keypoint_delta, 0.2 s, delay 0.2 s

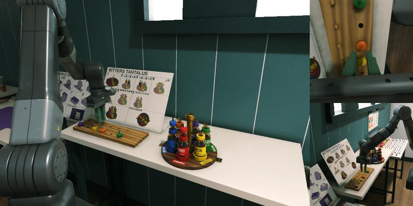R -261 409 904, 0 100 0, -43 0 -90, 20. Base. Camera 494, -1 35 94, 100 2 0

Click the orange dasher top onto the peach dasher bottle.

R502500499500499500500499500 B500500500
